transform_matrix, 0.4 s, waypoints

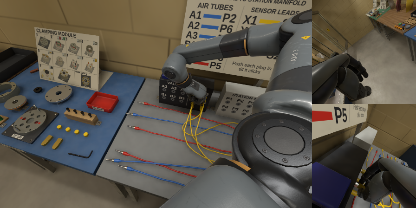R 407 -468 108, 13 -16 -98, -80 -60 -1, 7, tips 17 32 123, 24 57 125, 6 55 124, -13 40 61. L 246 524 510, 0 1 -100, -68 -73 -1, 22, tips 16 -28 124, 25 -66 124, 6 -66 124, -13 -40 66. Base. Head -35 48. Camera 114 -45 612, 55 -38 -74, -57 -82 0
right matrix: 0.581 -0.803 0.131 0.407 -0.788 -0.595 -0.156 -0.468 0.203 -0.012 -0.979 0.108; gripper: 0.007; thumb: 0.017 0.032 0.123; index: 0.024 0.057 0.125; middle: 0.006 0.055 0.124; ring: -0.013 0.040 0.061
left matrix: 0.729 -0.684 0.004 0.246 -0.684 -0.729 0.013 0.524 -0.006 -0.012 -1.000 0.510; gripper: 0.022; thumb: 0.016 -0.028 0.124; index: 0.025 -0.066 0.124; middle: 0.006 -0.066 0.124; ring: -0.013 -0.040 0.066
base: 0.000 0.000 0.000
head: -0.610 0.839

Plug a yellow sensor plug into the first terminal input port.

right matrix: 0.566 -0.821 0.072 0.413 -0.816 -0.570 -0.089 -0.471 0.114 -0.008 -0.993 0.110; gripper: 0.000; thumb: 0.019 0.049 0.118; index: 0.023 0.047 0.121; middle: 0.006 0.046 0.120; ring: -0.013 0.041 0.057
left middle: 0.006 -0.066 0.125
